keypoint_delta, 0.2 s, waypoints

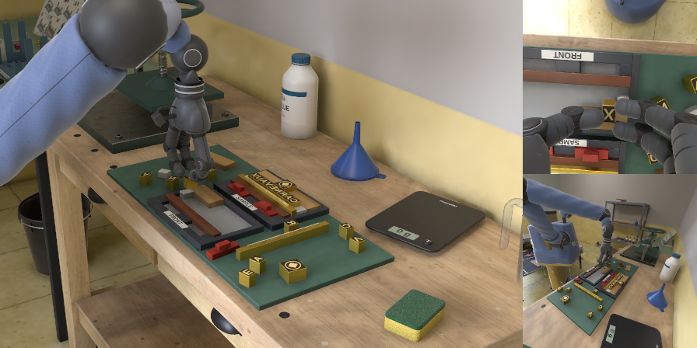R -144 672 1457, -2 100 -3, -54 2 84, 11, tips 0 -18 159, 15 15 160, -15 15 161. Base. Camera 1626, 0 42 91, 100 -1 0

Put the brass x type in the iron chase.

R500505500495499508506499490t500507496i500495497m500493497 B500500500
